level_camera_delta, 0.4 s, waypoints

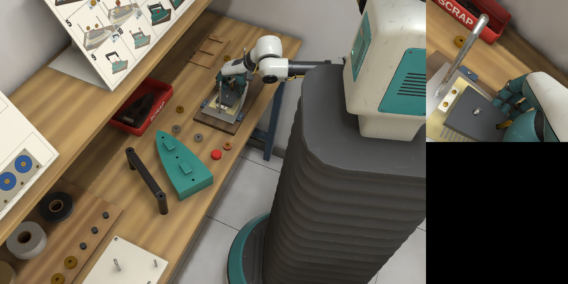R 68 982 972, -1 100 -2, -90 0 44, 45, tips 15 16 124, 21 77 125, 4 75 125, -13 72 121, -28 71 109. Base. Camera 1035, 1 79 61, 100 -1 0

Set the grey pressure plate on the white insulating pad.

R501501500500500500502t500498500i500502500m500502500r500502500l500503500 B500500500
